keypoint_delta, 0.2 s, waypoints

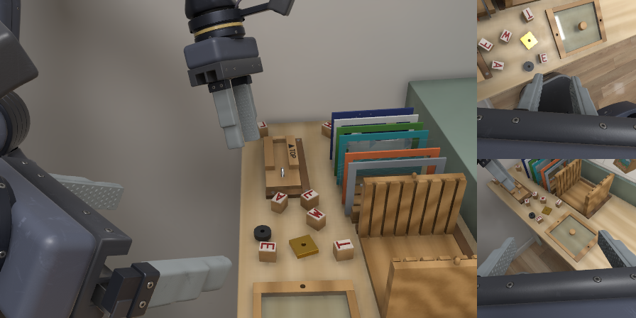R -79 219 233, 52 62 59, 74 3 -68, 110. L -18 300 486, 16 89 -42, -43 -33 -84, 36. Camera 488, -4 57 82, 100 8 0

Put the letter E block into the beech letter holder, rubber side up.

R499499500 L516525486470509512501498494
